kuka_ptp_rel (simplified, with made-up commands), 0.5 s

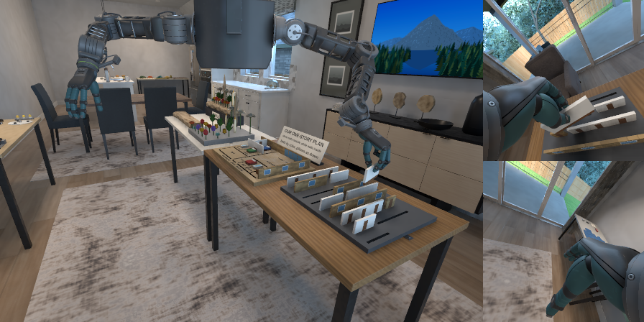R joints 78 110 -97 128 -116 39 -151, 391 -471 1207, 0 0 -100, 100 -1 0, 96, tips 15 -12 123, 21 106 124, 4 106 125, -13 107 122. L joints -7 77 -30 110 15 -57 97, 423 503 1028, 4 4 -100, -75 -66 -6, 3, tips 15 -38 125, 24 -56 125, 6 -57 125, -10 -42 56. Torso joints 618. Base. Camera 1227 17 1366, -93 2 -37, 1 100 2

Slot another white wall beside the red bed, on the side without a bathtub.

L: PTP_REL {A1 0.75, A2 -11.23, A3 -4.16, A4 10.17, A5 -10.88, A6 -14.36, A7 -0.28}
L: GRIP(0.0)
